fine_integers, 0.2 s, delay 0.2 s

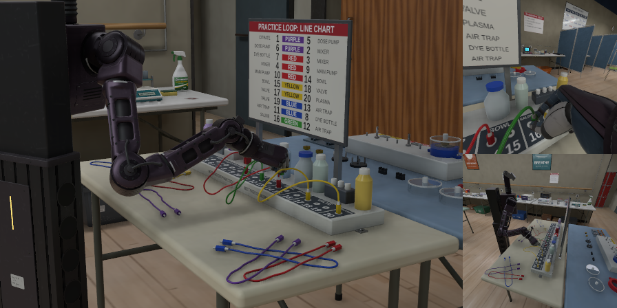R 301 -497 116, 62 3 -78, 21 -97 13, 1, tips 12 29 104, 13 47 105, 5 38 53, -8 36 47, -18 35 43. Base. Camera -1146 -1191 526, 84 49 -22, 50 -86 0
30133,-49686,11634,28915,3784,10199,133,1236,2897,10439,1344,4739,10520,549,3840,5281,-814,3621,4703,-1840,3475,4311,0,0,0

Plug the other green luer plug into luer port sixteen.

31025,-52210,8881,28008,-2258,11129,0,1560,4999,9573,1755,2715,9544,545,3786,5304,-824,3547,4765,-1815,3477,4312,1,3,5
